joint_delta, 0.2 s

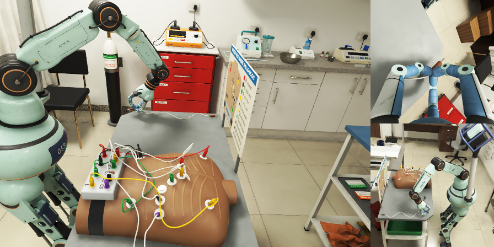R joints -33 49 88 15 65 -96, 332 313 36, -51 0 -86, -43 87 26, 1, tips 0 -8 133, 7 4 130, -7 7 133. Torso joints 303. Base. Camera 538 -828 631, 5 86 -50, 100 -2 6

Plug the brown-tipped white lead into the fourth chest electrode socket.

R500500500500500500499t500506496i497498498m508493494 B500500500
